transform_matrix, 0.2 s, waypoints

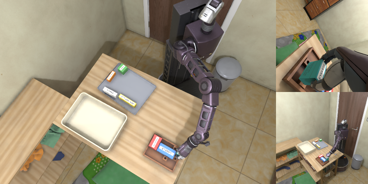R 579 -404 905, -25 -23 -94, 60 -80 4, 49, tips 13 8 104, 20 70 105, 5 70 105, -8 36 47, -18 35 43. Base. Camera 624 -607 2148, -37 9 -92, 40 92 -7
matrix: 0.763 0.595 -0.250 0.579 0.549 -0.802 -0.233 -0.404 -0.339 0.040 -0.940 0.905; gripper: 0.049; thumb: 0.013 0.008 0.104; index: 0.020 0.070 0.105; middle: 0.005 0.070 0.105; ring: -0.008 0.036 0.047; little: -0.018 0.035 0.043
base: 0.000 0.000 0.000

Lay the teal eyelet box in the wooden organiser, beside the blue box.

matrix: 0.760 0.603 -0.242 0.582 0.555 -0.797 -0.239 -0.404 -0.337 0.047 -0.940 0.901; gripper: 0.034; thumb: 0.014 0.024 0.102; index: 0.019 0.062 0.105; middle: 0.005 0.062 0.103
